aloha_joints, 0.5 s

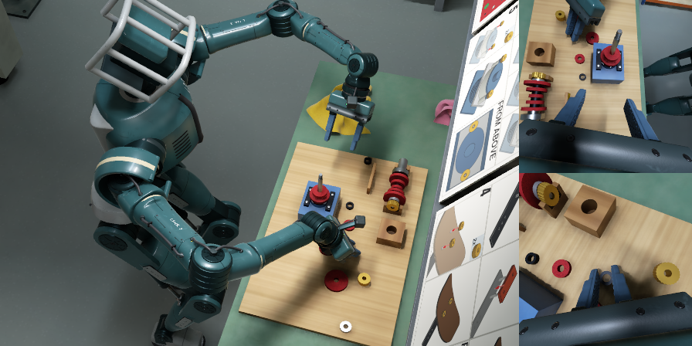R joints 99 44 -116 95 -99 40 24, 581 -177 894, 45 28 -85, 53 -85 0, 20. L joints 96 28 -87 72 123 -83 116, 522 56 1039, -18 -51 -84, -95 32 1, 62. Torso joints 369. Base. Camera 558 -1147 2521, -13 58 -80, 99 16 -4
[1.676, 0.487, -1.519, 1.254, 2.148, -1.445, 2.020, 0.57, 1.724, 0.771, -2.024, 1.652, -1.723, 0.689, 0.427, 0.18, 0.369, 0.000, 0.000, 0.000]

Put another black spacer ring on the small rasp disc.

[1.674, 0.488, -1.520, 1.256, 2.147, -1.443, 2.019, 0.57, 1.904, 0.782, -1.944, 1.783, -1.631, 0.883, 0.498, 0.10, 0.371, 0.000, 0.000, 0.000]
